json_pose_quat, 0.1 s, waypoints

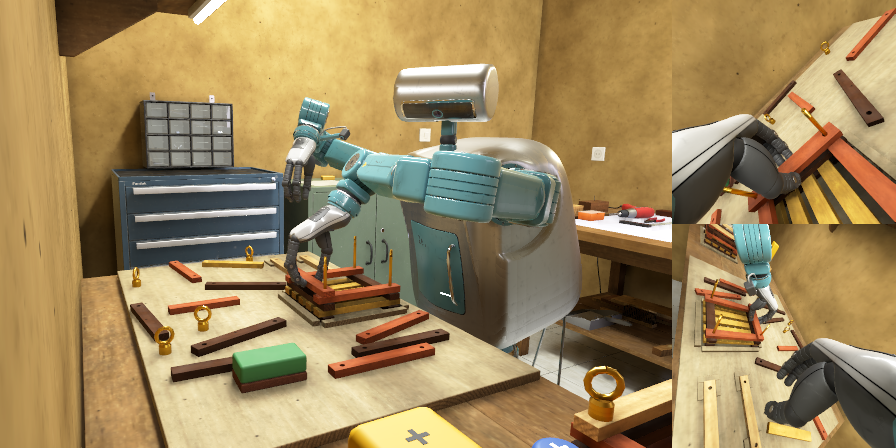R 447 -159 198, 0 0 -100, 69 73 0, 35, tips 15 22 124, 21 72 125, 4 72 125. L 513 110 77, 2 1 -100, -99 -10 -2, 20, tips 15 -29 124, 21 -64 125, 4 -64 125. Base. Camera 788 960 338, -35 -92 -18, -93 36 1
{"right": {"position": [0.447, -0.159, 0.198], "rotation": [0.000, 0.370, 0.929, 0.001], "gripper": 0.035, "thumb": [0.015, 0.022, 0.124], "index": [0.021, 0.072, 0.125], "middle": [0.004, 0.072, 0.125]}, "left": {"position": [0.513, 0.110, 0.077], "rotation": [0.008, -0.741, 0.671, -0.004], "gripper": 0.020, "thumb": [0.015, -0.029, 0.124], "index": [0.021, -0.064, 0.125], "middle": [0.004, -0.064, 0.125]}, "base": [0.000, 0.000, 0.000]}

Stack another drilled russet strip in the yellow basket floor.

{"right": {"position": [0.447, -0.158, 0.199], "rotation": [0.001, 0.364, 0.931, -0.001]}, "left": {"position": [0.512, 0.110, 0.078], "rotation": [0.004, -0.741, 0.671, -0.006], "gripper": 0.027, "thumb": [0.015, -0.025, 0.124], "index": [0.021, -0.068, 0.125], "middle": [0.004, -0.068, 0.125]}}
